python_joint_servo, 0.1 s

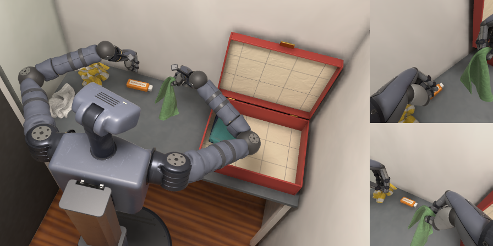R joints 69 50 -61 110 65 -63 65, 570 -117 282, -2 50 -87, 100 3 0, 0, tips 15 36 125, 21 51 126, 8 47 126, -12 47 122, -28 49 109. L joints 82 37 -73 101 65 -71 53, 589 75 282, -5 -20 -98, -97 24 0, 0, tips 15 -51 119, 26 -51 125, 3 -49 123, -13 -51 121, -27 -53 109. Torso joints 732. Base. Camera -425 -290 1484, 55 6 -83, 20 -98 7
right.servo_j([1.199, 0.868, -1.059, 1.924, 1.134, -1.102, 1.142])
right.gripper.move(0.000)
right.move_thumb(0.015, 0.036, 0.125)
right.move_index(0.021, 0.051, 0.126)
right.move_middle(0.008, 0.047, 0.126)
right.move_ring(-0.012, 0.047, 0.122)
right.move_little(-0.028, 0.049, 0.109)
left.servo_j([1.430, 0.653, -1.268, 1.759, 1.136, -1.235, 0.924])
left.gripper.move(0.000)
left.move_thumb(0.015, -0.051, 0.119)
left.move_index(0.026, -0.051, 0.125)
left.move_middle(0.003, -0.049, 0.123)
left.move_ring(-0.013, -0.051, 0.121)
left.move_little(-0.027, -0.053, 0.109)
torso.move(0.732)
base.move(0.000, 0.000, 0.000)

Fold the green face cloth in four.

right.move_thumb(0.020, 0.072, 0.108)
right.move_index(0.019, 0.030, 0.116)
right.move_middle(0.005, 0.038, 0.120)
left.move_thumb(0.010, -0.042, 0.122)
left.move_middle(0.004, -0.052, 0.125)
